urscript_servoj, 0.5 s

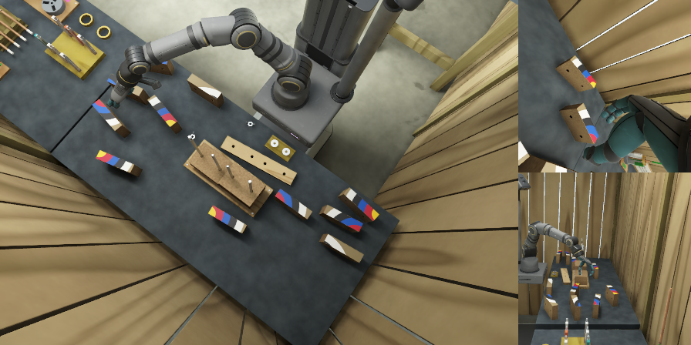R joints 68 33 33 73 -14 39 -40, 473 -408 223, -8 -36 -93, 99 -10 -4, 54, tips 13 6 104, 18 72 105, 3 73 105. Torso joints 493. Base. Camera 575 231 1296, -16 -11 -98, -60 80 0
servoj([1.1950, 0.5762, 0.5716, 1.2822, -0.2464, 0.6768, -0.6985])
rq_move(85)
set_thumb([0.013, 0.006, 0.104])
set_index([0.018, 0.072, 0.105])
set_middle([0.003, 0.073, 0.105])
set_torso([0.493])
set_base([0.000, 0.000, 0.0000])

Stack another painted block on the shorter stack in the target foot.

servoj([0.7530, 0.9523, 0.1007, 1.0170, -0.6107, 0.3350, -0.2962])
rq_move(84)
set_thumb([0.012, 0.006, 0.104])
set_middle([0.004, 0.072, 0.105])
